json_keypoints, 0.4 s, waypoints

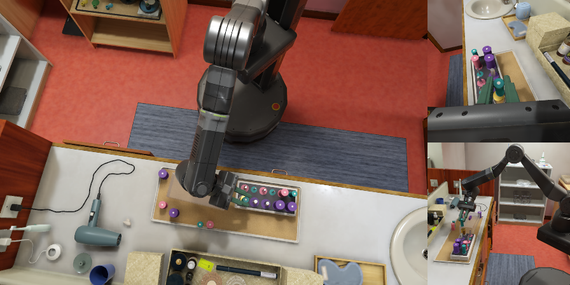R 502 456 155, -39 72 -58, 88 48 0, 19. Camera 621 437 1073, -18 -20 -96, -74 67 0
{"arm": {"points": [548.6, 369.7, 223.9, 484.8, 446.7, 154.8, 519.1, 465.3, 154.8]}}

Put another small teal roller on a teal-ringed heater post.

{"arm": {"points": [459.4, 416.4, 209.0, 393.0, 490.4, 139.7, 423.0, 508.8, 139.5]}}
